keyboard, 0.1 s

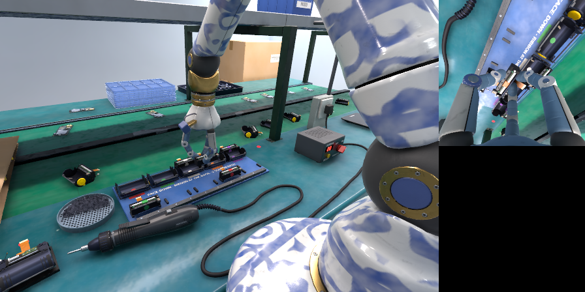R -39 314 572, -2 100 -1, -59 -1 81, 17, tips 0 -20 146, 12 9 145, -13 9 145. Base. Camera 399, 1 44 90, 100 -3 0

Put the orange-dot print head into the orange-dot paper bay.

> w22 k1 j1 x15
